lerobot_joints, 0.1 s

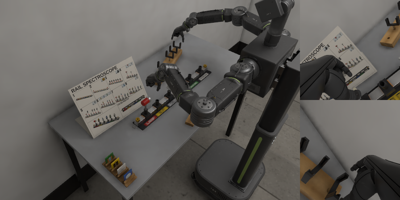R joints 91 25 -110 54 93 -38 15, 718 -173 133, 0 0 -100, 96 29 0, 51, tips 12 -4 104, 12 83 106, 5 36 62, -9 34 55, -18 33 50. L joints 81 96 -81 124 71 -57 35, 439 393 210, 1 0 -100, -100 0 -1, 21, tips 13 -16 105, 13 -63 106, 5 -37 62, -8 -34 55, -18 -33 50. Torso joints 775. Base. Camera -224 1142 1113, 48 -52 -71, -74 -68 -1
{"right_j1.pos": 91.2, "right_j2.pos": 25.1, "right_j3.pos": -110.3, "right_j4.pos": 53.6, "right_j5.pos": 93.4, "right_j6.pos": -38.3, "right_j7.pos": 15.0, "right_grip.pos": 63, "right_thumb_x.pos": 12.2, "right_thumb_y.pos": -4.1, "right_thumb_z.pos": 104.4, "right_index_x.pos": 12.1, "right_index_y.pos": 82.8, "right_index_z.pos": 105.7, "right_middle_x.pos": 5.5, "right_middle_y.pos": 36.2, "right_middle_z.pos": 61.8, "right_ring_x.pos": -8.5, "right_ring_y.pos": 33.5, "right_ring_z.pos": 55.4, "right_little_x.pos": -18.2, "right_little_y.pos": 32.6, "right_little_z.pos": 50.0, "left_j1.pos": 81.0, "left_j2.pos": 95.9, "left_j3.pos": -81.1, "left_j4.pos": 124.3, "left_j5.pos": 70.6, "left_j6.pos": -57.0, "left_j7.pos": 34.6, "left_grip.pos": 26, "left_thumb_x.pos": 13.1, "left_thumb_y.pos": -16.0, "left_thumb_z.pos": 104.5, "left_index_x.pos": 12.9, "left_index_y.pos": -62.9, "left_index_z.pos": 105.7, "left_middle_x.pos": 5.1, "left_middle_y.pos": -36.6, "left_middle_z.pos": 62.2, "left_ring_x.pos": -8.0, "left_ring_y.pos": -34.1, "left_ring_z.pos": 55.1, "left_little_x.pos": -17.8, "left_little_y.pos": -32.8, "left_little_z.pos": 50.1, "t1.pos": 774.7, "forward.pos": 0.0, "left.pos": 0.0, "turn_left.pos": 0.0}

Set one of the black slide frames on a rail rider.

{"right_j1.pos": 88.4, "right_j2.pos": 23.9, "right_j3.pos": -110.1, "right_j4.pos": 51.5, "right_j5.pos": 92.8, "right_j6.pos": -36.4, "right_j7.pos": 14.6, "right_grip.pos": 63, "right_thumb_x.pos": 12.2, "right_thumb_y.pos": -4.0, "right_thumb_z.pos": 104.4, "right_index_x.pos": 12.2, "right_index_y.pos": 82.8, "right_index_z.pos": 105.7, "right_middle_x.pos": 5.5, "right_middle_y.pos": 36.2, "right_middle_z.pos": 61.9, "right_ring_x.pos": -8.6, "right_ring_y.pos": 33.5, "right_ring_z.pos": 55.4, "right_little_x.pos": -18.0, "right_little_y.pos": 32.6, "right_little_z.pos": 50.0, "left_j1.pos": 81.0, "left_j2.pos": 95.8, "left_j3.pos": -81.1, "left_j4.pos": 124.3, "left_j5.pos": 70.6, "left_j6.pos": -57.0, "left_j7.pos": 34.6, "left_grip.pos": 26, "left_thumb_x.pos": 12.9, "left_thumb_y.pos": -16.1, "left_thumb_z.pos": 104.5, "left_index_x.pos": 12.9, "left_index_y.pos": -62.4, "left_index_z.pos": 105.7, "left_middle_x.pos": 5.1, "left_middle_y.pos": -36.4, "left_middle_z.pos": 62.2, "left_ring_x.pos": -8.0, "left_ring_y.pos": -34.1, "left_ring_z.pos": 55.1, "left_little_x.pos": -18.0, "left_little_y.pos": -33.2, "left_little_z.pos": 49.6, "t1.pos": 774.7, "forward.pos": 0.0, "left.pos": 0.1, "turn_left.pos": 0.0}
